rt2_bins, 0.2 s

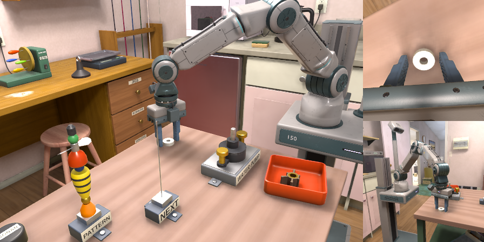R 547 -364 973, 1 0 -100, -93 36 -1, 51. Base. Camera 1187 113 1395, -76 -50 -41, -54 84 -3

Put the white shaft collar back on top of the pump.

0 128 128 128 128 128 128 229 128 128 128
